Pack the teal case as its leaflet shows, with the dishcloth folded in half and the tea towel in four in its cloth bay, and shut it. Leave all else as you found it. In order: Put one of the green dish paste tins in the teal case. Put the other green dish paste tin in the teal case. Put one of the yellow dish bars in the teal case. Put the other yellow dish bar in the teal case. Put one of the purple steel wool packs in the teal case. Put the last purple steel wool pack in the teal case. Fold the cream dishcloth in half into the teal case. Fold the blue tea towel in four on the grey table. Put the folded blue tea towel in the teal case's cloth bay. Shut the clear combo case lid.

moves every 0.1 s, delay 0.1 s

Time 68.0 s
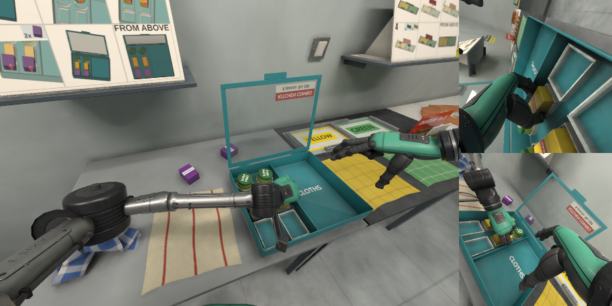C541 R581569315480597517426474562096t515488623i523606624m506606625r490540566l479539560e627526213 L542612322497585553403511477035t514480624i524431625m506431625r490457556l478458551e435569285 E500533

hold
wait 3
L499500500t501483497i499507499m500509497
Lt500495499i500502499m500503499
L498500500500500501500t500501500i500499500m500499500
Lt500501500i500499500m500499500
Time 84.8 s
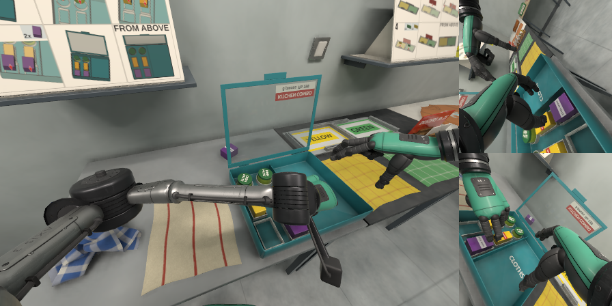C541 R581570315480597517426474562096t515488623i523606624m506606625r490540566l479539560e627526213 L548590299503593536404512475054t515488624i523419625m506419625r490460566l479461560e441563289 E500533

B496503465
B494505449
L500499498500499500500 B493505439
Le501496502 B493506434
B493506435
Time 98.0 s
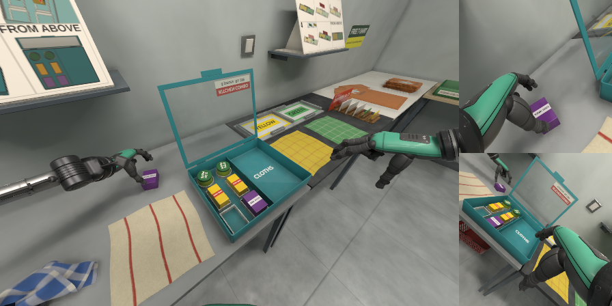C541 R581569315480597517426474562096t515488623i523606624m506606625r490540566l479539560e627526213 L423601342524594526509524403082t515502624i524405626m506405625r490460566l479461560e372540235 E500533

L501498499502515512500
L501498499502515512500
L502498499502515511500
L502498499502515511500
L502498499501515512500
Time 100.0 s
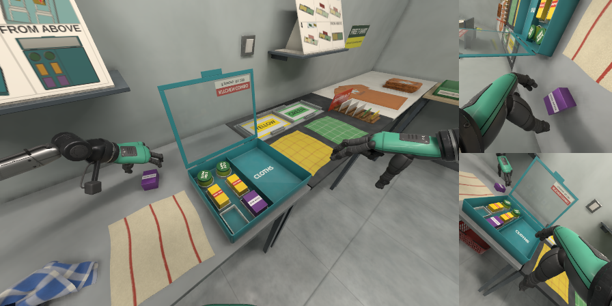C541 R581569315480597517426474562096t515488623i523606624m506606625r490540566l479539560e627526213 L423598343476588541409494459082t515502624i524405626m506405625r490460566l479461560e373540241 E500533

L499507500500506505500
L499508500500503502500
L500505500
hold
hold
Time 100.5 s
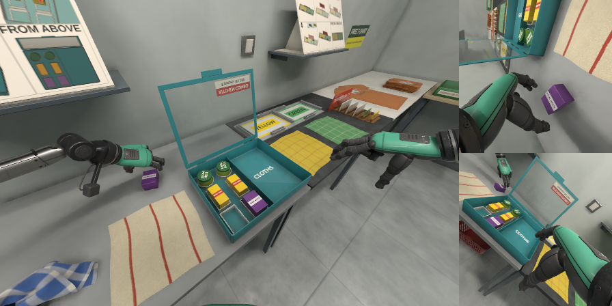C541 R581569315480597517426474562096t515488623i523606624m506606625r490540566l479539560e627526213 L423601343473586544407488467082t515502624i524405626m506405625r490460566l479461560e374541243 E500533

hold
L499509499t500495500i500504500m500505500
L499518498
L499521498i500504500m500505500
L500518499t500497500i500501500m500502500
L500516500t501490500i500505500m500505500r500500498l500499498
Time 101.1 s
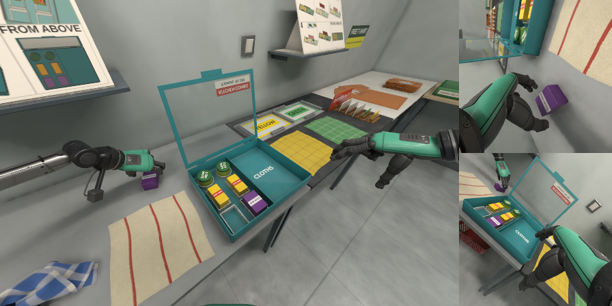C541 R581569315480597517426474562096t515488623i523606624m506606625r490540566l479539560e627526213 L423606342473586544407488466073t515497624i524409626m506409625r490460566l479461560e374542243 E500533

L500514500t500498500i500501500m500501500r499500500l500499500
L500509500t500502500l500500501
Lm500498500r500500501
hold
L500499499
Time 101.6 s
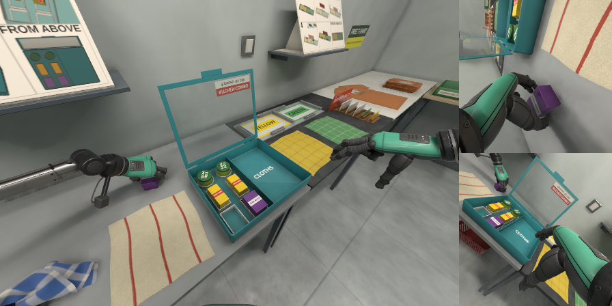C541 R581569315480597517426474562096t515488623i523606624m506606625r490540566l479539560e627526213 L423612342473586544407488466070t515495625i524411626m506411625r490460566l479461560e375544244 E500533

Lt500498500i500502500m500503500
Lt500496500i500504500m500505500
Lt500496500i500504500m500505500
Lt500496500i500504500m500505500
Lt500496500i500504500m500505500
Lt500496500i500504500m500505500
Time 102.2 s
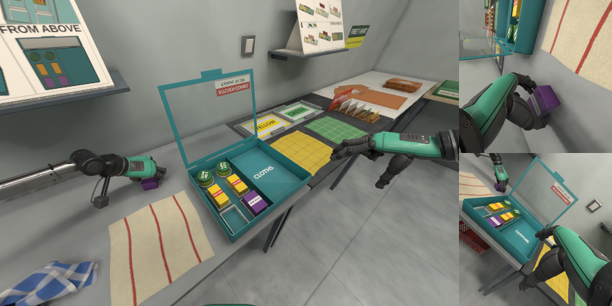C541 R581569315480597517426474562096t515488623i523606624m506606625r490540566l479539560e627526213 L423612342473586544407488466060t515491625i524416626m506417625r490460566l479461560e375544244 E500533

Lt500496500i500505500m500505500
Lt500496500i500505500m500505500
Lt500496500i500505500m500505500
Lt500501500i500505500m500501500
Li500505500
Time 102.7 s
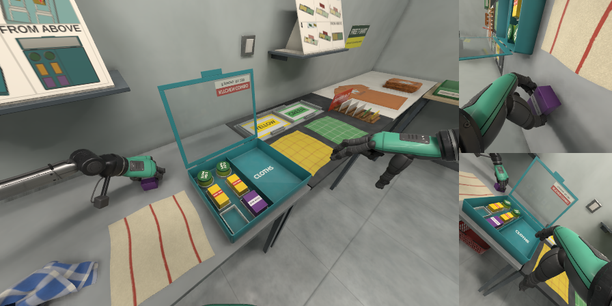C541 R581569315480597517426474562096t515488623i523606624m506606625r490540566l479539560e627526213 L423612342473586544407488466049t515487625i524423626m506424626r490460566l479461560e375544244 E500533

Lt500495499i500502499m500503499l500500499
Lt501484498i500504499m500507498r500500497l500500498
Lt502476496i499508498m500510497l501500497
Lt501476496i499511498m500511497r500500497
Lt501476496i499512498m500513497r500500497l501499497
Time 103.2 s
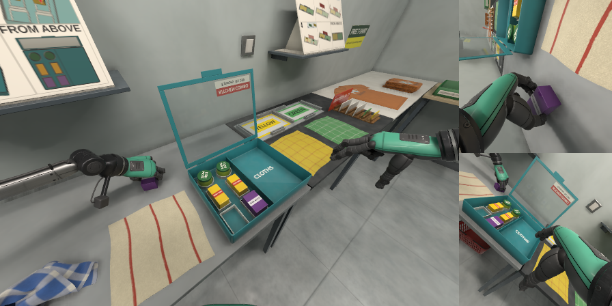C541 R581569315480597517426474562096t515488623i523606624m506606625r490540566l479539560e627526213 L423612342473586544407488466046t516485624i524424625m506424625r490460564l479461558e375544244 E500533

Lr500500497
Li499512498r500500497l500500498
Lr500500497l500500498
L500498500
L500489500t501476495r500499497l500499498
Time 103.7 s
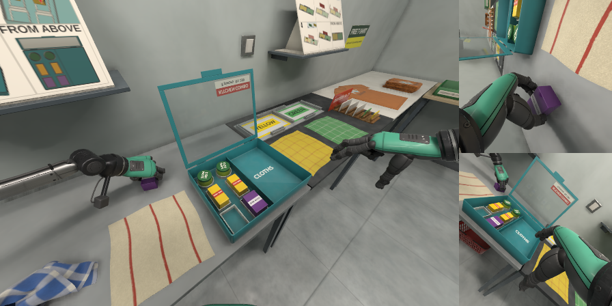C541 R581569315480597517426474562096t515488623i523606624m506606625r490540566l479539560e627526213 L423612342473586544407488466045t515485624i524425625m507425625r490460559l479460554e375544244 E500533

L502478499
L510475495501499500500
L521477490500497500500t502476495r499499499l500499499
L533482484500496500500e500495502
L542485480500495500500e502497507
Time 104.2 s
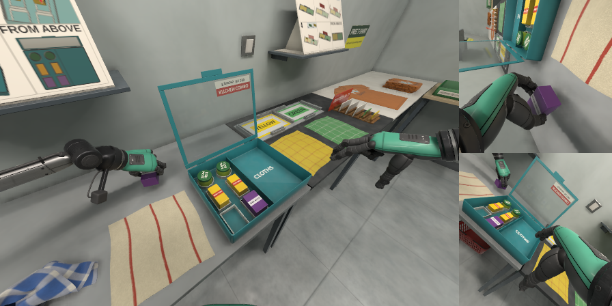C541 R581569315480597517426474562096t515488623i523606624m506606625r490540566l479539560e627526213 L428602339472586543407488464045t515485624i524425625m507425625r490459557l478459552e374542243 E500533

L546487477500494500500r500498499
L546488477500494500500
L545487477500495500500
L546487477500495500500
L546488477500494500500
